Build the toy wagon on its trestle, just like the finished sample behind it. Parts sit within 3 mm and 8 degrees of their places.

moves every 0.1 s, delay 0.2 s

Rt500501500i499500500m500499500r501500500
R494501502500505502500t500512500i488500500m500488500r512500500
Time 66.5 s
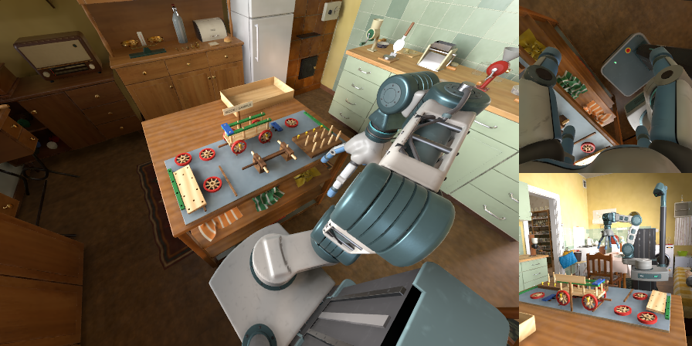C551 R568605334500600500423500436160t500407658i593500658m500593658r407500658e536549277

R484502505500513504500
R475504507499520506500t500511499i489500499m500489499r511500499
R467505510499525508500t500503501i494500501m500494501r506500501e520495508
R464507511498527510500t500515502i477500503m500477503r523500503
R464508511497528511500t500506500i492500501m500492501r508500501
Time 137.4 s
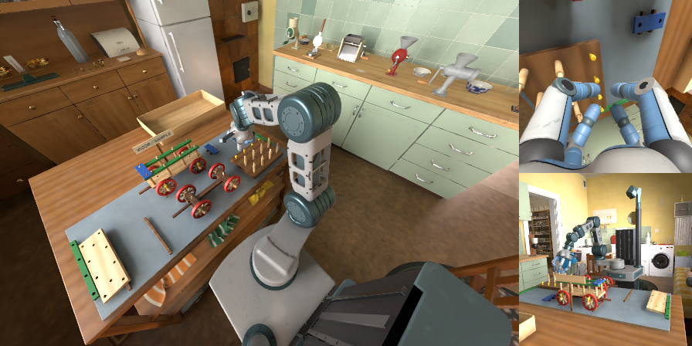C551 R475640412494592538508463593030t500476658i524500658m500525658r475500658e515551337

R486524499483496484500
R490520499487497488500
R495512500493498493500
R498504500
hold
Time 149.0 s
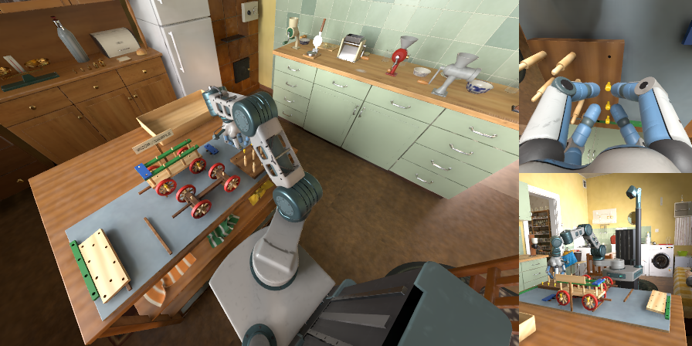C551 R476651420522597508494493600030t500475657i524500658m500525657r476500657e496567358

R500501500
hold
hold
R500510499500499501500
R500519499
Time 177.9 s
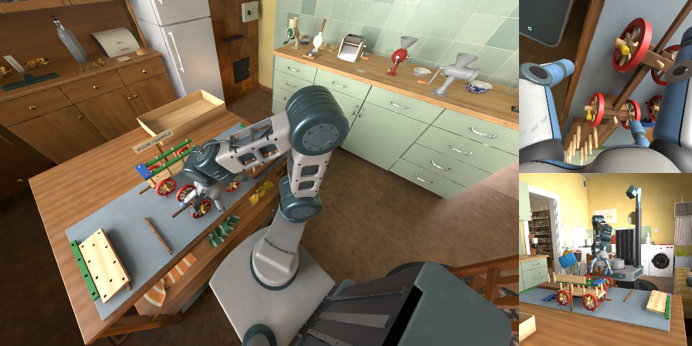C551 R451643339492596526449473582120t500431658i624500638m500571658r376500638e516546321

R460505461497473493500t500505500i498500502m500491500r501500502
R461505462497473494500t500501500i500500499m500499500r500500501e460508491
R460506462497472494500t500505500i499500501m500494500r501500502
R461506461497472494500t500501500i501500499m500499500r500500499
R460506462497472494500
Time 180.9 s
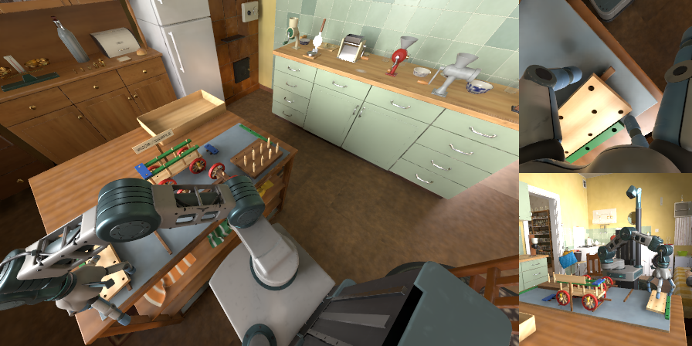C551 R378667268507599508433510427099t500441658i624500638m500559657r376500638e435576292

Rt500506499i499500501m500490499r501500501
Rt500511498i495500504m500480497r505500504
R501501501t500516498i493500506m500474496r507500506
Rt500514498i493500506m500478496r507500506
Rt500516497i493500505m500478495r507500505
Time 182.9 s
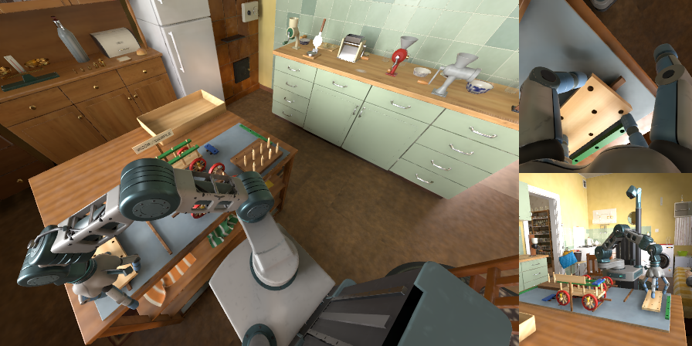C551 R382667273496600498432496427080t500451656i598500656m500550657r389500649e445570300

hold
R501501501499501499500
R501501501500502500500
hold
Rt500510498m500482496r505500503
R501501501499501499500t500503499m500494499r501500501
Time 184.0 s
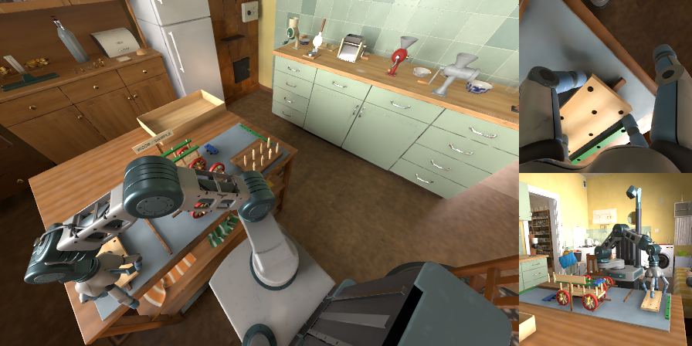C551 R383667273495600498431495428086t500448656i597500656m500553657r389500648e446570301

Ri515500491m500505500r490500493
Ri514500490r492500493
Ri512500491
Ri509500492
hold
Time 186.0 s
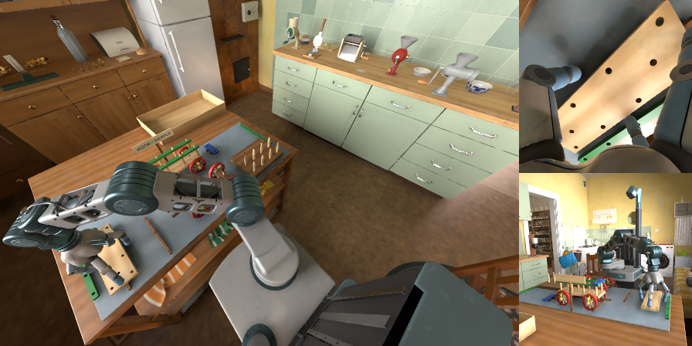C551 R362666292501600500432501426102t500439657i624500638m500561657r376500638e429580306

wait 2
Rt500506500m500494500
Rt500512500m500488500
R500501501t500512500m500488500
Rt500505499i499500501
Rt500511498i496500504m500481497r503500503
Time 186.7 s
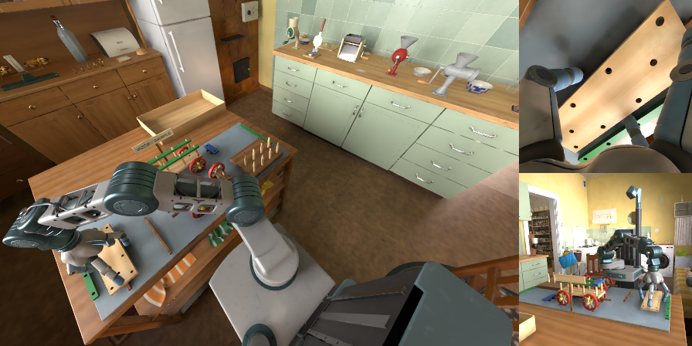C551 R362667292500600500432500426087t500448657i624500638m500553657r376500638e429580306

R500500500t500519495i493500506m500470492r506500506
Rt500520495m500468491r507500506
Rt500521495i493500505m500468490r508500506
Rt500519496i493500505m500469491r507500506
Rt500518496i493500505m500471492r507500505
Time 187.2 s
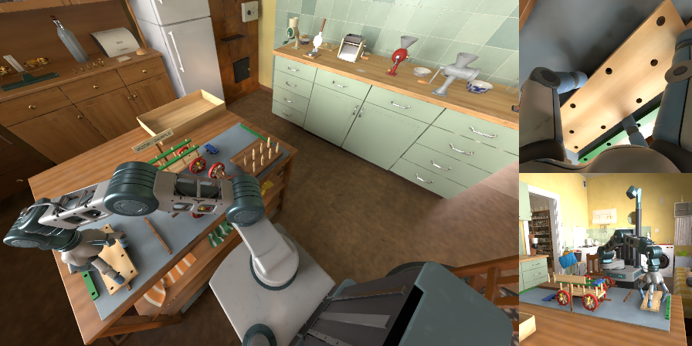C551 R362667292500600500432500426080t500451657i618500643m500550657r382500643e429580306

Rt500517496i493500505m500472492r507500505
Rm500473493r507500505
R501491501500502500500t500516497i493500505
R503475502500507500500m500474493r507500505
R506458505500515500500i493500505
R511447509500522500500i493500505
R517448515500527500500
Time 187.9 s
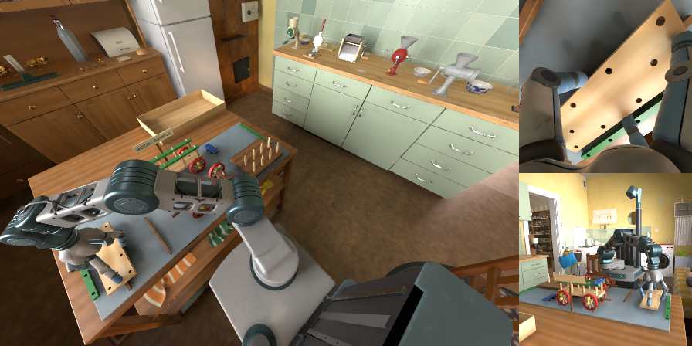C551 R363660293500600500427500431080t500451657i616500645m500550657r384500645e432575307

R524453519500528500500
R530460525500529500500
R536466530500528500500e538480520
R542473535500528499500t500515497i493500505m500475494r507500505
R546479538500528499500
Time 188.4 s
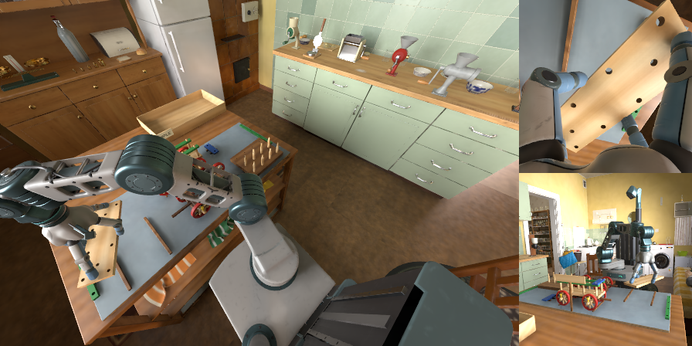C551 R375636302499600501403499474080t500451657i616500645m500550657r384500645e448562314

R547486538500528499500
R546492538500528499500
R545496538499528499500m500476494
R543500536499528499500
R544503537500528500500
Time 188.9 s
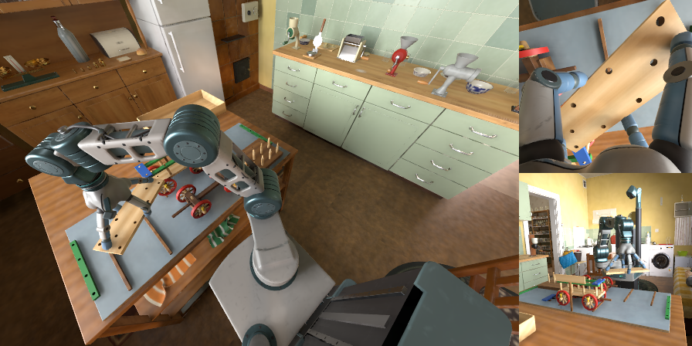C551 R398629322500600501403499525080t500451657i615500645m500550658r384500645e472554324

R546506538500528500500
R547509539500523499500
R547512539500514499500
R546517538500506499500
R544522537
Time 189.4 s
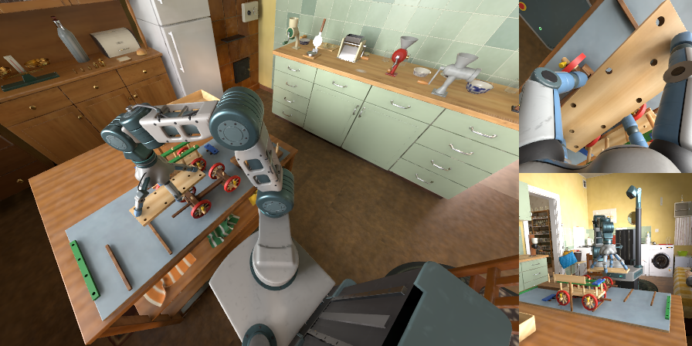C551 R422632341500600500425500566080t500451657i615500645m500550658r384500645e493549329

R538525532
R531523525t500514497m500477494
R520516516
R509507508
hold
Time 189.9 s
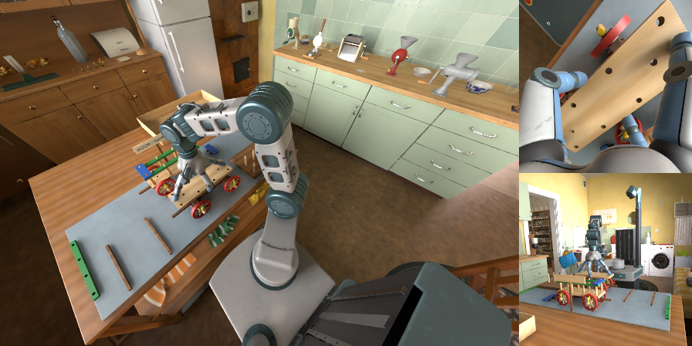C551 R442644358500600500427500568080t500451657i615500645m500550658r384500645e502549331

hold
hold
hold
R500505500
R500510500500500501500e499505502
R500511500
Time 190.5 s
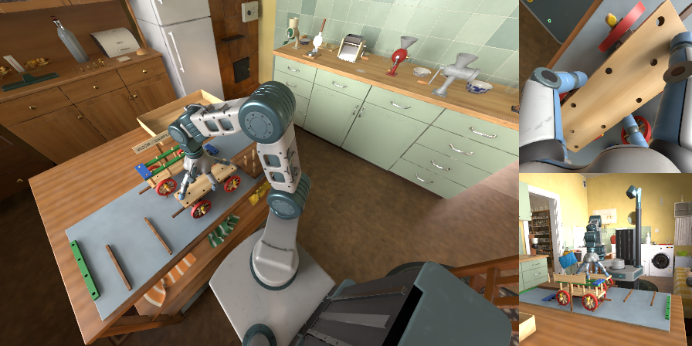C551 R443646359501600500427500568080t500451657i615500645m500550658r384500645e502549332

R500509500
R499510500
R500512500
R500508500
R500503500
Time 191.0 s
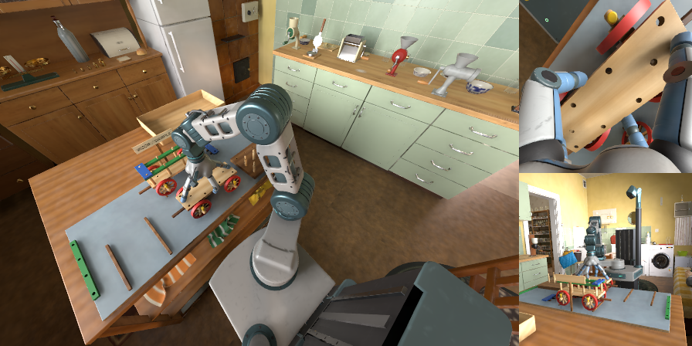C551 R443652359500600500427500568080t500451657i615500645m500550658r384500645e500551333

R500500500
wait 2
Rt500507499i496500503m500488498r503500503
R500501500t500499500i499500500m500499500r499500500
Rt500498500i499500500m500502500
Rt500496500i499500500m500504500r501500500
Rt500490500i500500501m500510500
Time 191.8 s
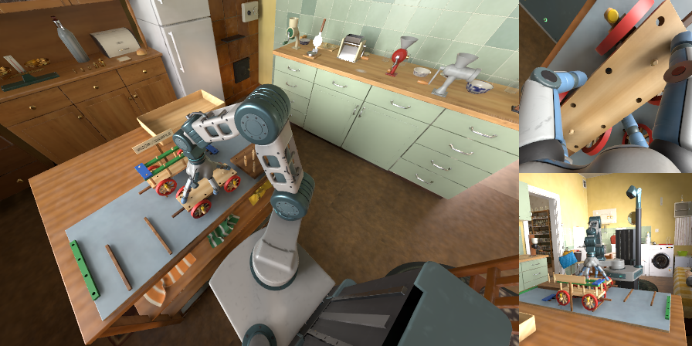C551 R443652359500600500427500568084t500449657i616500644m500552658r383500644e500551333

Rt500489500i501500499m500511500r498500498
Rt500493500i507500495m500507500r494500495
Ri508500493r492500493
Rr494500495
Ri503500497r497500498
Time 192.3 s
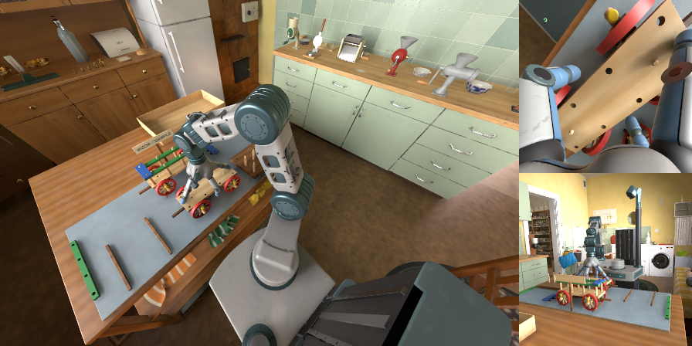C551 R443653359500600500427500568104t500439657i621500640m500562658r378500640e500551333

hold
hold
R500490500
R500480500
R500477500
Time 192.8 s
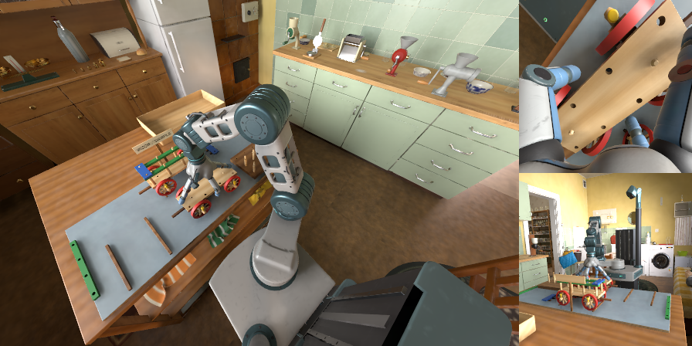C551 R443651359500600500427500568104t500439657i624500638m500562658r376500638e501551333

R500481500
R500489500
hold
hold
hold
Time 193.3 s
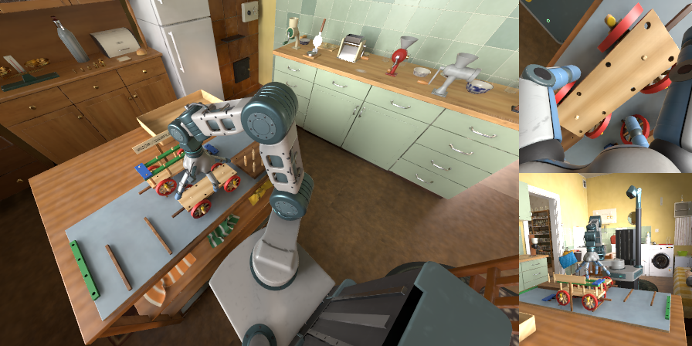C551 R443644359500600500427500568104t500439657i624500638m500562658r376500638e503549331

Rt500498501i498500502m500501500r502500502
Rt500490502i491500507m500509501r509500507
Rt500483502i481500514m500521502r519500514
Rt500477500i474500516m500525500r526500516
Rt500479498i477500513m500523498r523500513
Rt500486498
hold
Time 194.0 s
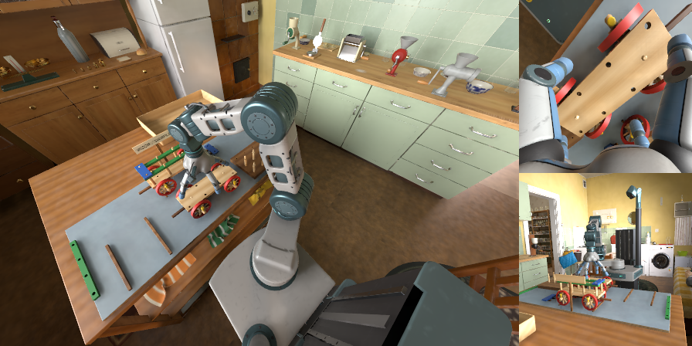C551 R443644359500600500427500568148t500417659i604500652m500583659r396500653e503549331

hold
Rr501500500
R503498503500502500500t500512500i487500501m500488500r512500500
R508494508500505500500
R512492513500508500500t500510500i488500500m500489500r511500500
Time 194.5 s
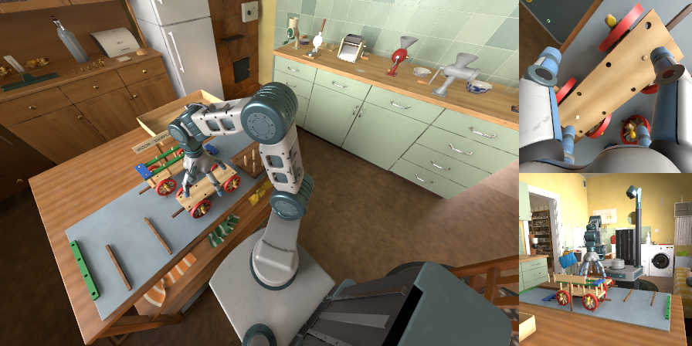C551 R443643359500600500428500569160t500410658i591500658m500591658r409500658e504549331

R513493514500508500500t500510499i490500499m500489499r511500499
R513495514500508500500t500511500i490500500m500489500r511500500
R514496515500508500500t500511500i489500500m500489500r511500500
R514496515500508500500t500511500i489500500m500488500r512500500
R514497515500508500500t500511500i489500500m500488500r511500500
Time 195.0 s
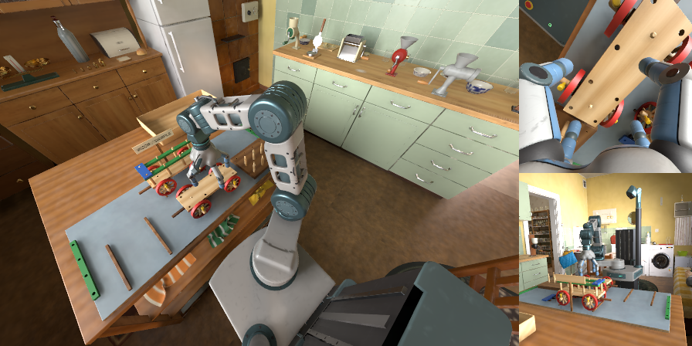C551 R450640366500600500438500579124t500429658i573500658m500572658r428500658e508549332

R514498515500508500500t500511500i489500500m500488500r511500500
R514499515500508500500t500511500i489500500m500488500r512500500
R514499515500508500500t500512500i489500500m500488500r512500500
R514500515500508499500t500512500i489500500m500488500r512500500
R514500515500508499500t500512500i488500500m500488500r512500500
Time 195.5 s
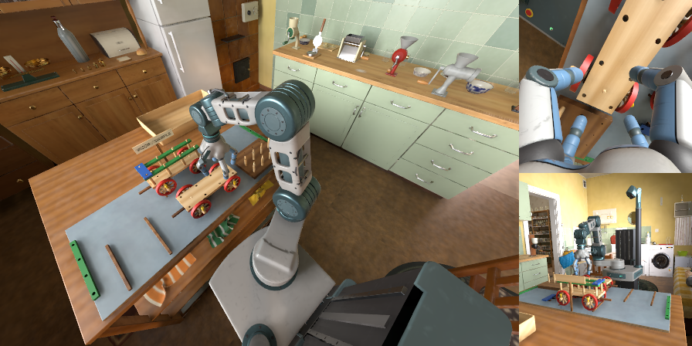C551 R458639374499600500450500587089t500447658i556500658m500555658r445500658e511549333

R514500515501508500500t500513500i488500500m500488500r512500500
R514500515501508500500t500513500i487500500m500487500r513500500
R514501514500508500500t500513500i487500500m500487500r513500500
R514501515500508500500t500513500i487500500m500487500r513500500
R514501515500508500500t500506500i487500500m500488500r512500500
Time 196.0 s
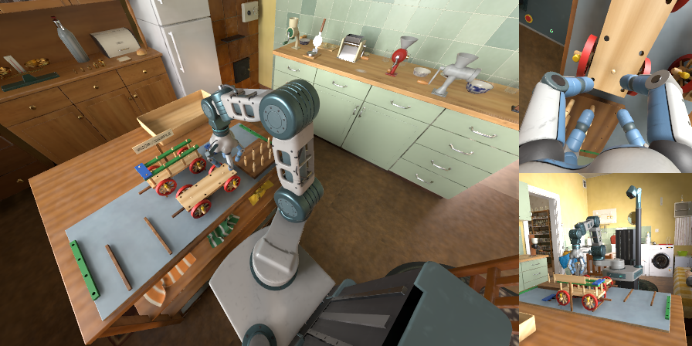C551 R465639382500600500464500593050t500467658i538500658m500536658r463500658e513549335

R514501515500508500500t500505500i493500500m500494500r506500500
R514502515500508500500i494500499m500496499r505500499
R514502515500508500500t500505498i495500498m500495498r505500498
R514503515500508500500t500500499i497500500m500498500r502500500
R514504514501508500500t500499500i499500500
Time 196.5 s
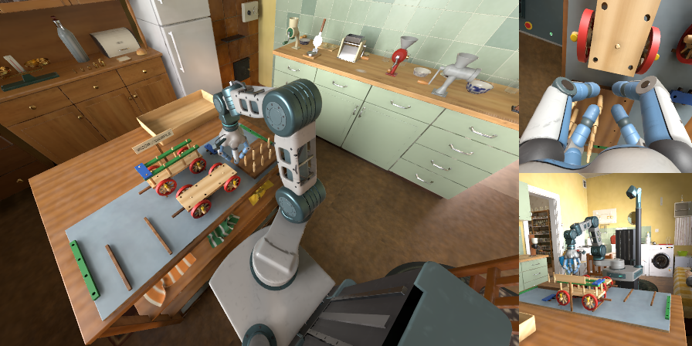C551 R472640390500600500478500597030t500476658i526500657m500525657r475500657e515550337

R514505514501508500500e505505507
R513506514500508500500
R513508514500508500500
R509507511500507500500
hold
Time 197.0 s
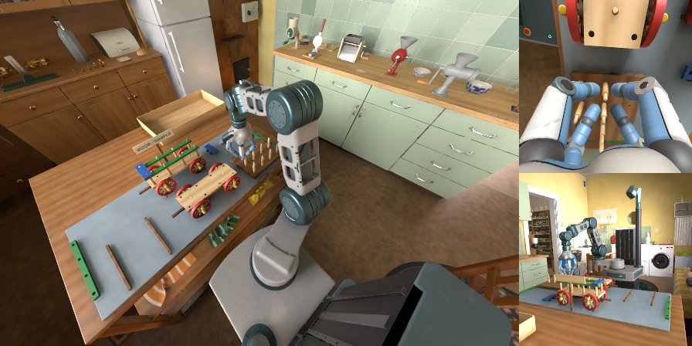C551 R480643397500600500492500600030t500475658i524500657m500524658r475500658e517552341

R501501501
hold
hold
hold
R500509499
R500518500
